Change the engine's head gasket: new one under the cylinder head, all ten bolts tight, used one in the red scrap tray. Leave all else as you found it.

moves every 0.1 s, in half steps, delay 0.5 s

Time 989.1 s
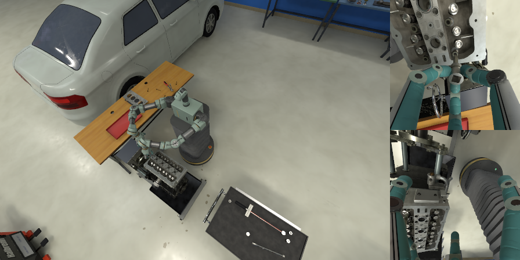C559 R333871442514599505575486564142t500418646i571541647m429541647e315824508 L349873401491598485476483404017t500518646i513492646m487493645e423834413

hold
Lm516513489
hold
hold
L506502501498500500500
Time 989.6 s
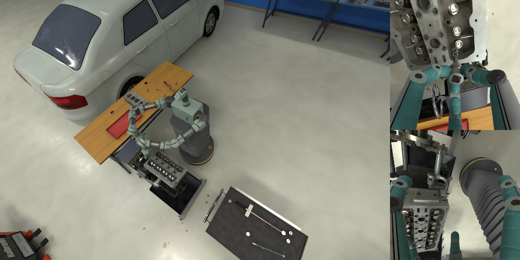C559 R333871442514599505575486564142t500418646i571541647m429541647e315824508 L348875401492598484475483405017t500518646i513492646m487493645e422835414

L506510501498500498500
L506514501
L504512502
L504506502
L504504502500498502500
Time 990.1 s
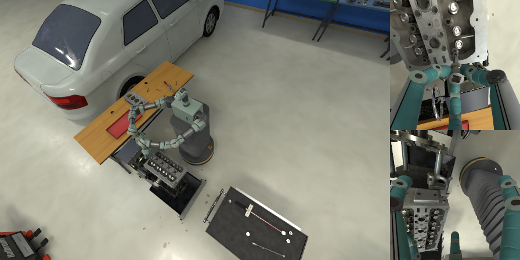C559 R333871442514599505575486564142t500418646i571541647m429541647e315824508 L348876401492598484475483405017t500518646i514493646m486493645e422835414

L504502502500492502500
L504502500502486502500
L504502500502482502500
L504502498502480504500
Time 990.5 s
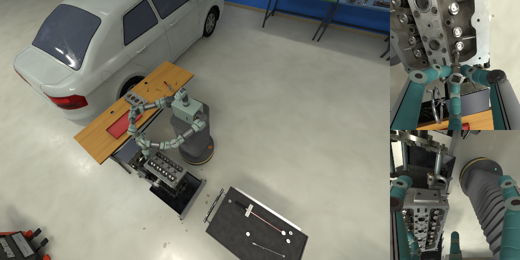C559 R333871442514599505575486564142t500418646i571541647m429541647e315824508 L348878401493598483475482405017t500518646i513493646m486493645e421837415

L504502500502480504500
L506502499502480504500
L506502501502480504500
L506502501502480504500
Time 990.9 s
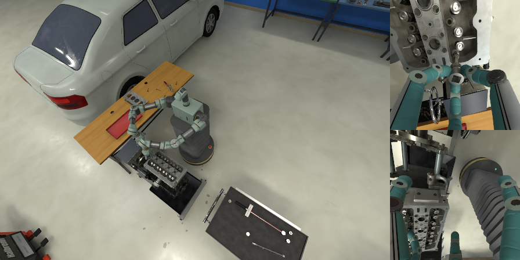C559 R333871442514599505575486564142t500418646i571541647m429541647e316824508 L348879401493598483480482404017t500518646i514493646m487493645e421837415

L504496504502480504500
L505494506502480502500
L503494506500480502500t500481490i484513489m515513490
L500496502500478504500
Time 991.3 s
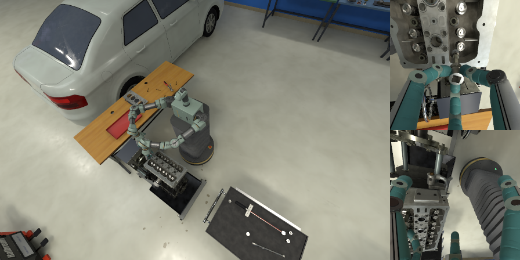C559 R333871442514599505575486564142t500418646i571541647m429541647e316824508 L348879401493598484492483402017t500518646i514493646m487493645e421836415

L502500500502474504500
L504502500505470506500
L506504499505464506500
L506504499503460506500
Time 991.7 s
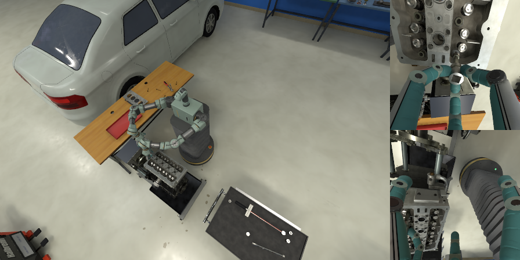C559 R333871442514599505575486564142t500418646i571541647m429541647e315824508 L348879401493599484505485401017t500518646i514493646m487493645e421836415

L506502499502470504500
hold
hold
hold
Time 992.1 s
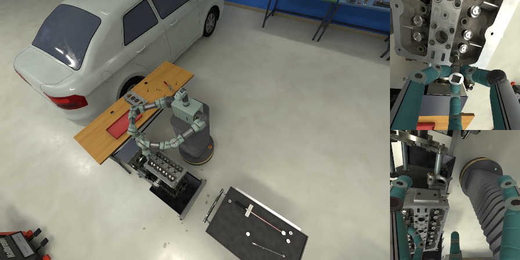C559 R333871442514599505575486564142t500418646i571541647m429541647e315824508 L347880401493599485520486403017t500518646i514493646m487493645e421836415

L504502502t500490495i492507495m508507495
Lt500501500i499500500m501500500
Lt500501500i501499500m499499500
Lt500502500i502499500m498499500
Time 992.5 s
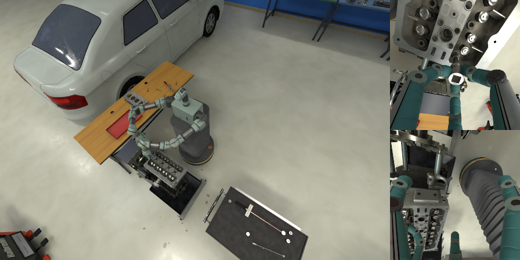C559 R333871442514599505575486564142t500418646i571541647m429541647e315824508 L348880400493599485535488407017t500518646i514493646m487493645e421836415

Lt500503500i503499500m497499500
Lt500508500i508495500m492496500
L506496501t500509500i510494501m490494501
Lt500506500
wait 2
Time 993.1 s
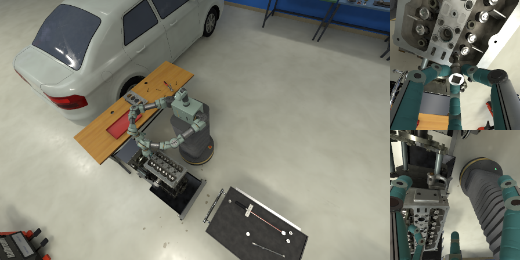C559 R333871442514599505575486564142t500418646i571541647m429541647e316824508 L347881400494599485535488407021t500521647i515491646m485491646e421836415

L506482503i501499500m499499500
L509454509
R519500486 L528442497498508500500
R544504461 L560454474498520498500
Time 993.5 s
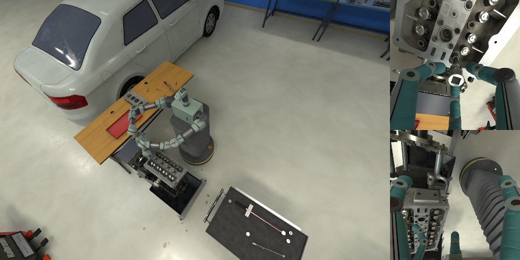C559 R333871442514599505575486564142t500418646i571541647m429541647e315824508 L348881400494599485535488407041t500530647i524486647m476486646e421836415

R570510434 L591480448498532498500
R584514421 L608494432498538496500e592528418
R588516416e545504409 L611498430498540496500e593530426
R584516421e549506410 L608496432497540494500e588532440
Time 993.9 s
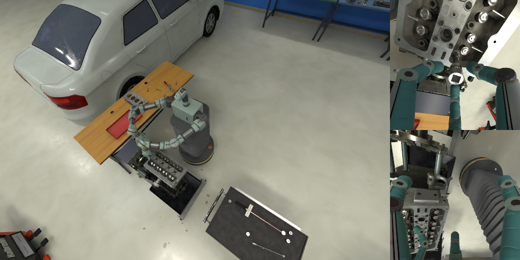C559 R333871442514599505575486564142t500418646i571541647m429541647e316824508 L348879401494599485535488407044t500530647i526485647m474485647e421835415

R571512432 L604494437497540494500
R557516452 L604494437497540494500
R532514464 L606498435497540494500
R505504467 L606494433497540494500
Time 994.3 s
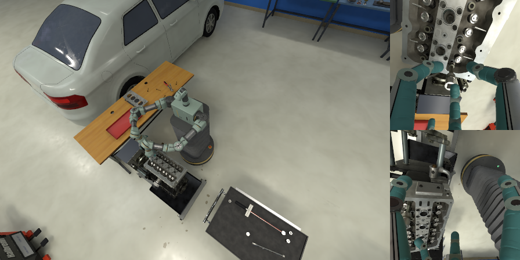C559 R344873431514599506575486564142t500418646i571541647m429541647e321825494 L362873392492598484517486403044t500530647i526485647m474485647e437836400

R498494466 L587496447498532496500
R517494470 L553496468498520498500
R539496474
R550498477
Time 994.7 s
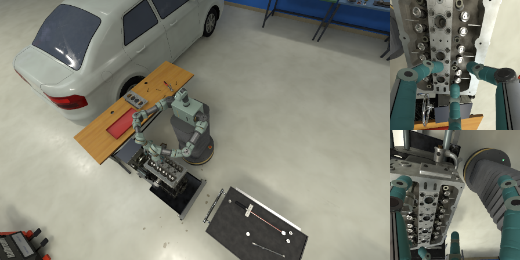C559 R355877419514599506575486564142t500418646i571541647m429541647e328825483 L380873381491598485493484402044t500530647i526485647m474485647e453840391

R548498475
R553498472t500503502
R559500484t500506503 L502496502
R561504508t500507504
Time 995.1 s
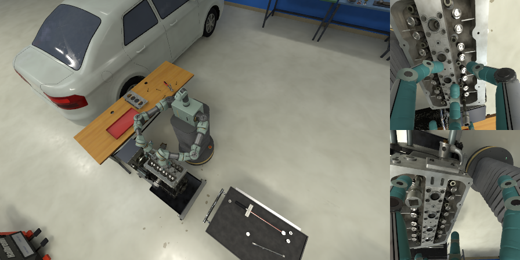C559 R356877414514599506575486564142t500418646i571541647m429541647e331826479 L393873372490598485476483404044t500530647i526485647m474485647e463842387

R539504528t500502501
R500502536
R465498534t500499499
R451496531
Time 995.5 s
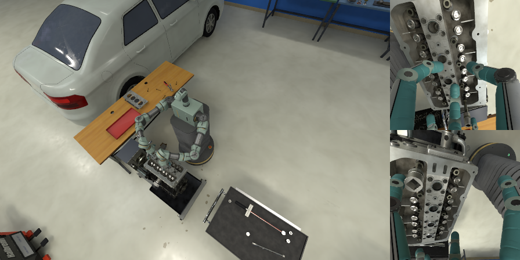C559 R363877409513599505576486564142t500413644i571541647m429541647e336825473 L393873372490598485475483405044t500530647i526485647m474485647e464842387

R451496531
R449498533
R444496520t500493498
R441492496t500492497
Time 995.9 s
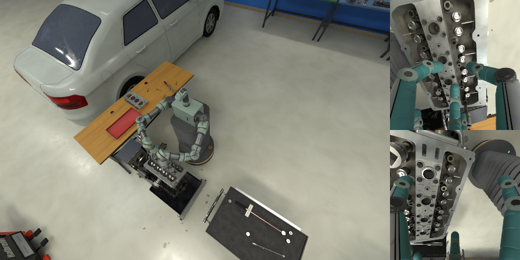C559 R371878411513599505575486564142t500419647i571541647m429541647e336825473 L393873371490598485475483405044t500530647i526485647m474485647e464842387

R463490476t500497499
R501492470t500501500
R535494472t500501500
R552496474
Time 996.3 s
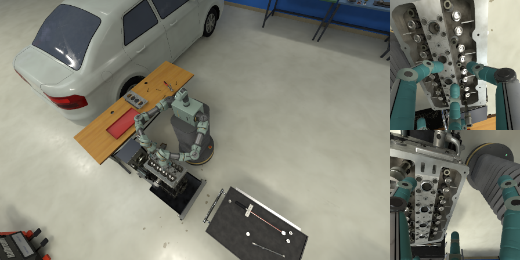C559 R363877417514599505575486565142t500424649i571541647m429541647e330826479 L393873372490598485475483405044t500530647i526485647m474485647e464842387

R554496474
R553498472t500503501
R559500484t500507503
R557504508t500503502
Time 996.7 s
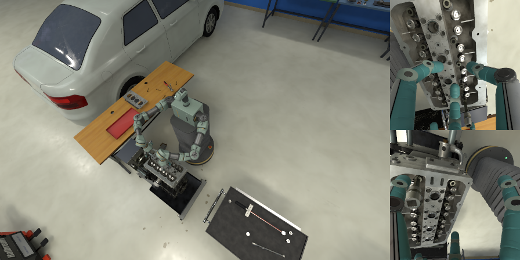C559 R357877414514599506575485564142t500417646i571541647m429541647e332825478 L393873372490598485475483405044t500530647i526485647m474485647e463842387

R537504528t500501501
R500502536t500499500
R465498534
R451498531
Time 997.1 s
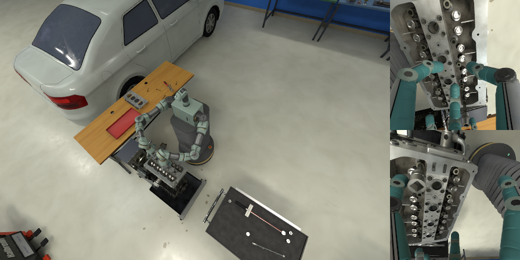C559 R364877409514599505575486564142t500416645i571541647m429541647e336825473 L393873372490598485475483405044t500530647i526485647m474485647e464842387

R451496531
R445498534
R434498525t500493497
R434494501t500492497
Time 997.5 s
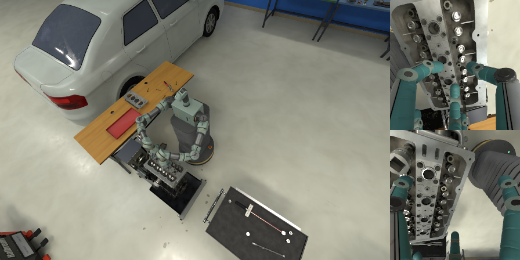C559 R370878412513599505575486564142t500418647i571541647m429541647e334825475 L393873372490598485475483405044t500530647i526485647m474485647e464842387

R450490481t500494497
R476492482t500499500
Rt500501500
hold
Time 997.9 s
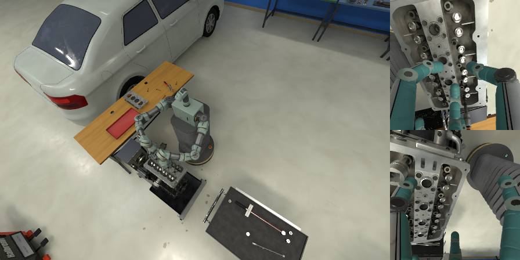C559 R363877417514599506574486565142t500424649i571541647m429541647e329826481 L394873371490598485475483405044t500530647i526485647m474485647e464842387

L502494504500500500500
R500496502 L500496504
hold
hold
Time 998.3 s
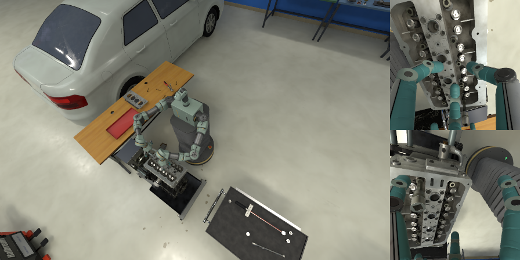C559 R354877415514599506575486564142t500416646i571541647m429541647e330826480 L392873372490598485475483405044t500530647i526485647m474485647e463842387

hold
hold
L500496504
hold
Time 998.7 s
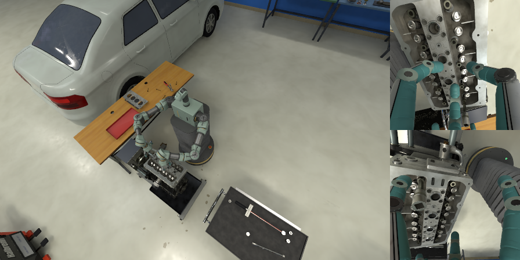C559 R354876415514599505575486564142t500418646i571541647m429541647e330825480 L393873372490598485475483405044t500530647i526485647m474485647e463842387

hold
R499468510 L468496525500512498500
R494442523 L435496549498522496500e434488523
R471442549 L405494570495532494500e403488538
